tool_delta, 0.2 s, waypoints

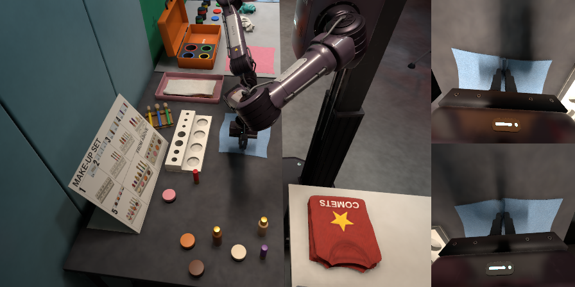R 111 947 1011, -1 100 -1, 99 0 -16, 6. L 86 947 840, 0 100 0, -99 0 15, 8. Base. Camera 963, -2 74 67, 100 3 0

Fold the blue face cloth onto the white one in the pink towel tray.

R501501502499500500501 L501500502500500501499 B500500500
